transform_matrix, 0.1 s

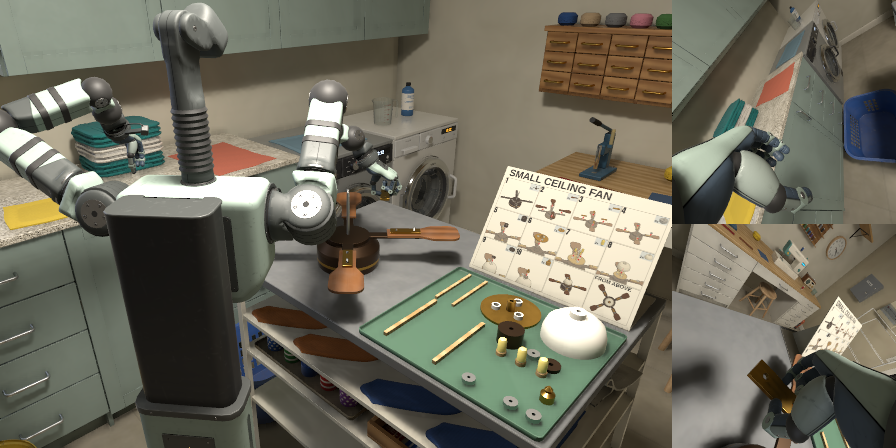R 547 -351 166, 1 0 -100, -1 -100 0, 13, tips 13 21 91, 14 55 92, 5 38 53, -8 36 47. L 426 333 282, 0 0 -100, -99 -17 0, 48, tips 13 -9 104, 17 -70 106, 4 -70 105, -10 -71 103. Base. Camera -832 -373 712, 90 11 -42, 12 -99 -1
right matrix: 1.000 -0.011 0.012 0.547 -0.011 -1.000 0.002 -0.351 0.012 -0.002 -1.000 0.166; gripper: 0.013; thumb: 0.013 0.021 0.091; index: 0.014 0.055 0.092; middle: 0.005 0.038 0.053; ring: -0.008 0.036 0.047
left matrix: 0.167 -0.986 0.003 0.426 -0.986 -0.167 -0.005 0.333 0.005 -0.002 -1.000 0.282; gripper: 0.048; thumb: 0.013 -0.009 0.104; index: 0.017 -0.070 0.106; middle: 0.004 -0.070 0.105; ring: -0.010 -0.071 0.103
base: 0.000 0.000 0.000

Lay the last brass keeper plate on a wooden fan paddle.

right matrix: 1.000 -0.011 0.014 0.546 -0.011 -1.000 0.005 -0.353 0.014 -0.005 -1.000 0.166; gripper: 0.000; thumb: 0.014 0.033 0.085; index: 0.017 0.040 0.085; ring: -0.008 0.035 0.048
left matrix: 0.167 -0.986 0.003 0.426 -0.986 -0.167 -0.001 0.332 0.002 -0.003 -1.000 0.282; index: 0.018 -0.070 0.105; middle: 0.003 -0.070 0.106
base: 0.013 0.033 0.056
